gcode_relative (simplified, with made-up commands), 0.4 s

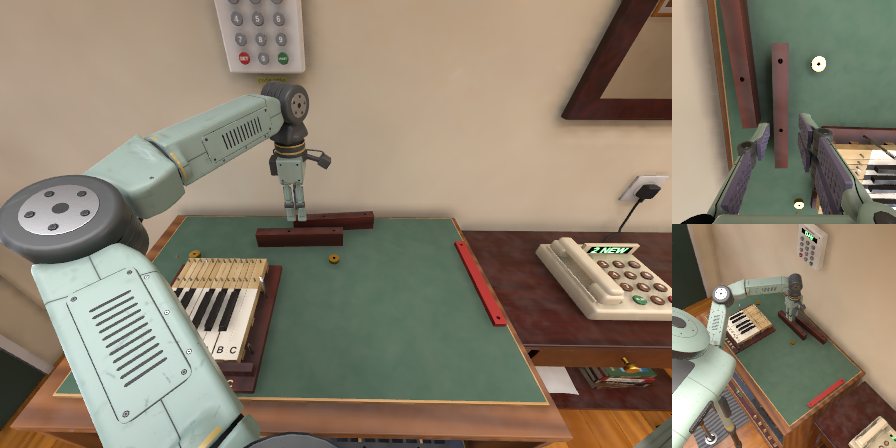R 750 -155 136, -1 0 -100, -92 38 1, 36. Base. Camera 234 -35 517, 71 -31 -64, -40 -92 0

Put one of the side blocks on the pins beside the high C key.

G91 G1 X2.3 Y-4.1 Z-5.6
